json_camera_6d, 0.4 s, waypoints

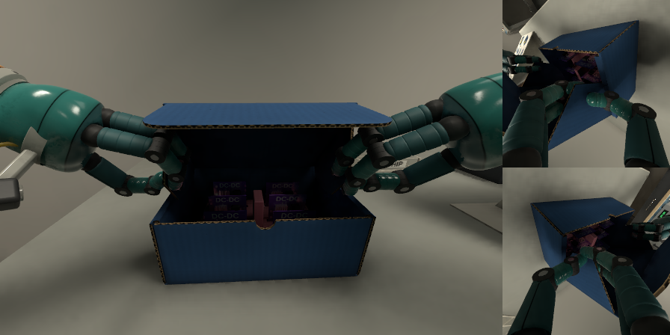R 114 13 222, -71 42 56, -70 -49 -52, 0, tips 0 -7 144, 12 -1 144, -12 10 147. L -88 16 234, 74 43 52, -67 47 57, 1, tips 0 9 124, 12 -9 134, -12 -10 132. Base. Head 0 22. Camera 1068, 0 -93 -37
{"right": {"position": [0.114, 0.013, 0.222], "rotation": [-0.051, 0.764, -0.643, -0.699, -0.487, -0.524], "gripper": 0.000, "thumb": [0.000, -0.007, 0.144], "index": [0.012, -0.001, 0.144], "middle": [-0.012, 0.010, 0.147]}, "left": {"position": [-0.088, 0.016, 0.234], "rotation": [0.003, 0.771, -0.637, -0.672, 0.473, 0.569], "gripper": 0.001, "thumb": [0.000, 0.009, 0.124], "index": [0.012, -0.009, 0.134], "middle": [-0.012, -0.010, 0.132]}, "base": [0.000, 0.000, 0.000], "head": [0.000, 0.383]}

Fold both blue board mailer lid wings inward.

{"right": {"position": [0.114, 0.012, 0.223], "rotation": [-0.053, 0.761, -0.647, -0.696, -0.493, -0.523], "gripper": 0.004, "thumb": [0.000, -0.012, 0.144], "index": [0.012, 0.005, 0.144], "middle": [-0.012, 0.016, 0.147]}, "left": {"position": [-0.086, 0.019, 0.236], "rotation": [-0.005, 0.766, -0.643, -0.669, 0.476, 0.572], "gripper": 0.011, "thumb": [0.000, 0.014, 0.125], "index": [0.012, -0.015, 0.133], "middle": [-0.012, -0.015, 0.132]}, "base": [0.000, 0.000, 0.000], "head": [0.000, 0.383]}
